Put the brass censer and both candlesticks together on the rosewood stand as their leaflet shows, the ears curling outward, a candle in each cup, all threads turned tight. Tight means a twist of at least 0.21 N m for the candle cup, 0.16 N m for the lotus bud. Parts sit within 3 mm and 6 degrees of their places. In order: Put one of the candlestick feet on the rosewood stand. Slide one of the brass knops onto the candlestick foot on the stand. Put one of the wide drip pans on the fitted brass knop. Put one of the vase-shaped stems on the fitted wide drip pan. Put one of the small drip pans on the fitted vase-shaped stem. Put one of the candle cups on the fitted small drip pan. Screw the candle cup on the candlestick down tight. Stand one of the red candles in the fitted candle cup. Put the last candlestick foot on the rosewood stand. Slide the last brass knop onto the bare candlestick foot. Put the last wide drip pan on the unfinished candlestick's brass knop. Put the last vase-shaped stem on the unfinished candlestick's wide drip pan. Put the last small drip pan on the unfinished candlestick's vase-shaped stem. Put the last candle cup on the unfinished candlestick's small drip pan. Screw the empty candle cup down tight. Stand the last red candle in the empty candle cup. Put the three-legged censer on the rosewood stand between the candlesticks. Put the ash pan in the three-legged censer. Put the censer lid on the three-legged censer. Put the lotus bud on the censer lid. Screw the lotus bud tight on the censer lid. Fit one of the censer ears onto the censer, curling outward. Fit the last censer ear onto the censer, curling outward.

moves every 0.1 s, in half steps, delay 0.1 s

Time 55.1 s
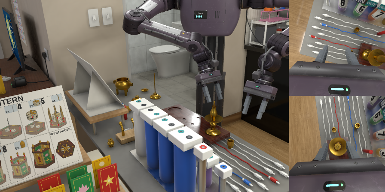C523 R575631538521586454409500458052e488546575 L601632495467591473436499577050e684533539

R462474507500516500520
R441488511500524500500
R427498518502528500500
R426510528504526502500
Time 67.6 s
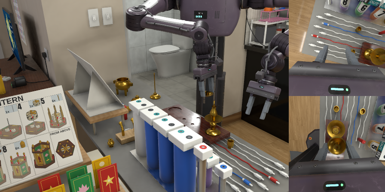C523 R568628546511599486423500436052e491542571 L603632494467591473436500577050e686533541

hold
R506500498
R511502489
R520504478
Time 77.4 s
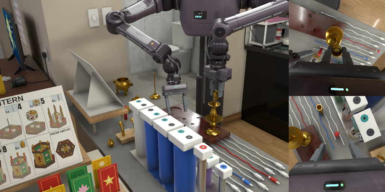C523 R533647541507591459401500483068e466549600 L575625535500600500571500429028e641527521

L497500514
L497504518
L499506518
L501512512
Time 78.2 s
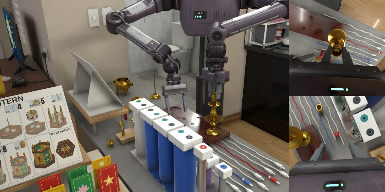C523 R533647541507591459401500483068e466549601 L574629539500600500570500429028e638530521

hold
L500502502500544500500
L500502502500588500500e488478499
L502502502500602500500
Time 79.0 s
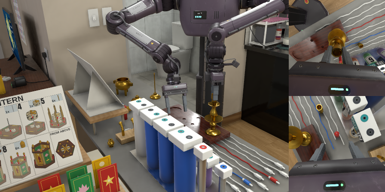C523 R533647541507591459401500483068e465549600 L574630539500600500487500401028e635524521

L500502502500604500500e484474501
L500502502500604500500
L500502502500604500500
L500502502500604500500
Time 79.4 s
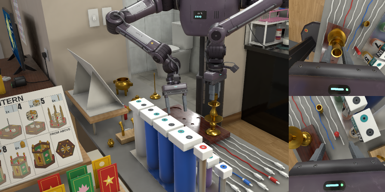C523 R533646541507591459401500483068e466549600 L574630539500600500420500439028e632519521

L502502502500604500500e492492503
L502502502500604500500e498498500
L502502502500604500500e504506498
L500502502500604500500
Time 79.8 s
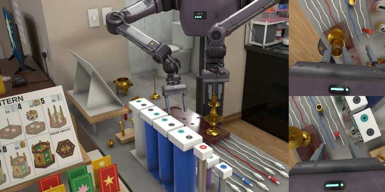C523 R533647541507591459401500483068e466549600 L574630539500600500401500514028e631516522

L500502502500604500500e496504500
L500502502500604500500
L500502502500604500500e504506498
L500502502500604500500
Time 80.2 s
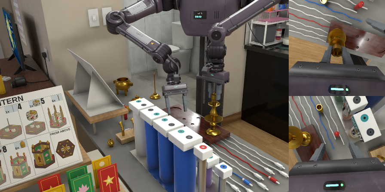C523 R533647541507591459401500483068e466549600 L574630539500600500440500580028e630515522

L500502502500602500500e496502500
L500502502500602500500e498504500
L502502502500604500500e498508500
L500502502500604500500e494504500
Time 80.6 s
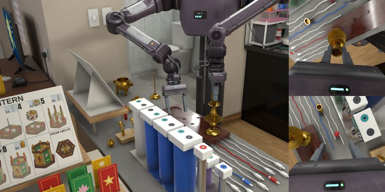C523 R533647541507591459401500483068e466549600 L574630539500600500514500599028e631516522

L500502502500604500500e496506500
L502502502500604500500e496506500
L500502502500604500510
L500502502500604500500
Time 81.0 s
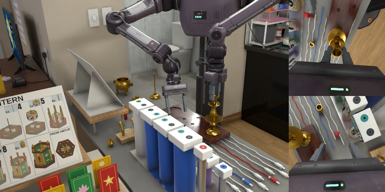C523 R533647541507591459401500483068e465549601 L574630539500600500580500559028e631516522

L500502502500596500500
L502502502500560500500
hold
hold
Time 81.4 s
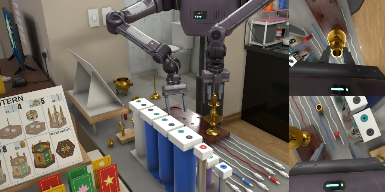C523 R533647541507591459401500483068e466549601 L574631539500600500600500499038e628512523

hold
hold
hold
hold
L500498500500456500500
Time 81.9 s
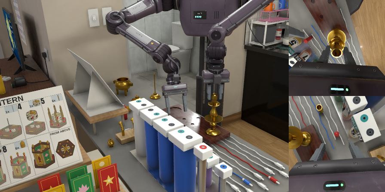C523 R533647541507591459401500483068e465549601 L574630539500600500600500498038e628512523

L500498500500410500500
L502500502500394500500
L502500502500394500500
L502498504498394500500
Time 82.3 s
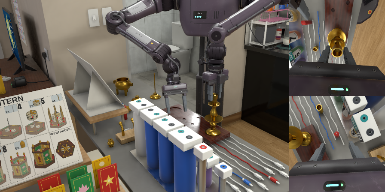C523 R533647541507591459401500483068e465549601 L574630538500600501582500558038e631516522

L502498502498394500500e512524497
L500500504500394500500
L500500502500394500500
L502500502500394500500
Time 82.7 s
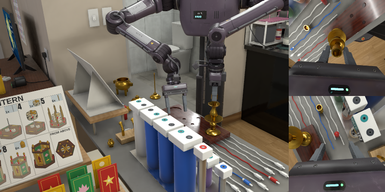C523 R533647541507591459401500483068e466549601 L574630539500600500514500599038e634522521

L502498502500394500500
L502498502500394500500e508520499
L502500502500394500500
L500500502500394500500
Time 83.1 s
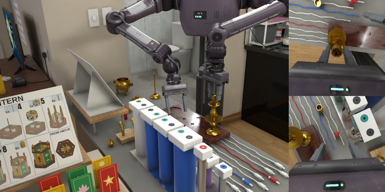C523 R533647541507591459401500483068e466549601 L574630539500600500438500579038e637528521

L500498500498394500500
L502498502498394500500
L502500502500394500500e504518502
L502500502500394500500e502508500
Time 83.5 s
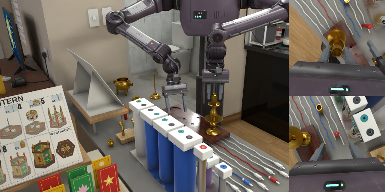C523 R533647541507591459401500483068e466549601 L574630538500600500400500509038e640533521

L500498502500394500500e494500500
L500498502500394500500
L500500502500394500500e494500500
L502500502500394500500e494490498
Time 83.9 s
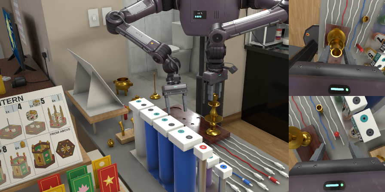C523 R533647541507591459401500483068e466549601 L574630538500600500425500434038e640535521

L502498502500394500500
L502498504500394500500e496500500
L502500502500394500500e494498500
L500498502500394500500e500504500
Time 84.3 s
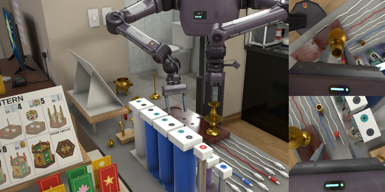C523 R533647541507591459401500483068e465549601 L574630538500600500495500400038e640534521

L502500502500392500462e496498500
L502498502500394500500
L500498502500402500500e500512502
L502500502500438500500
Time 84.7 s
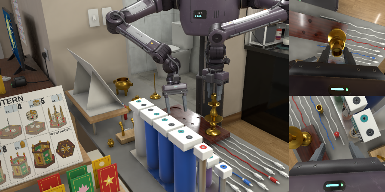C523 R533647541507591459401500483068e466548601 L574630539500600500569500427035e640534521

L502500502500486500500
L502500502500542500500
L502500502500586500500e492478497
L502500502500606500500
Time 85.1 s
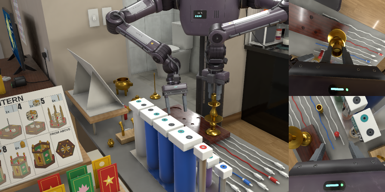C523 R533647541507591459401500483068e466548600 L574630538500600500565500424028e640535521

L502502502500608500500
L502502502500608502500
L502502502500608502500e488474497
L500502502500608500500
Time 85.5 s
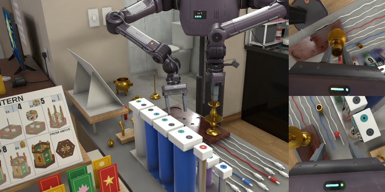C523 R533647541507591459401500483068e466549601 L574630539500600500488500401028e638530521

L502502502500608500500
L502502502500608502500
L502502500500608500500e486474501
L500502502500608500500
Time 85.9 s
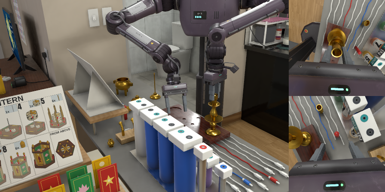C523 R533647541507591459401500483068e465549601 L574630539500600500419500441028e636525521

L502502502500608500500
L502502500502608500500e482472503
L500502500502608500500
L500502502500608500500e486488503
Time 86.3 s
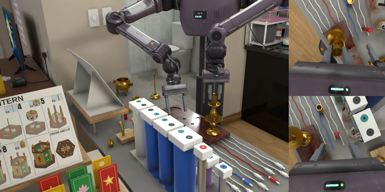C523 R533647541507591459401500483068e466549601 L574630538500600500402500519028e632518521

L502502502500608500500e496498500
L502502502500608500500e498504500
L500502502500608500500e494502500
L500502502500608500500e496504500
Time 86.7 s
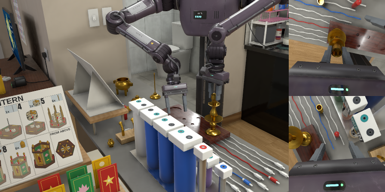C523 R533647541507591459401500483068e466549601 L574630539500600500447500585028e631516522

L500502502500608498500e498504498
L500502502500608500500e496506500
L500502500500608500500e494502500
L500502502500608500500e494504500
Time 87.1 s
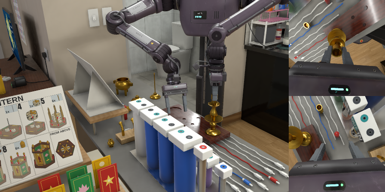C523 R533647541507591459401500483068e466549601 L574630538500600500526500596028e631516522

L500502502500608500500e492504501
L500502502500608500500e494506500
L500502502500608500510e492504501
L500502502498608500500
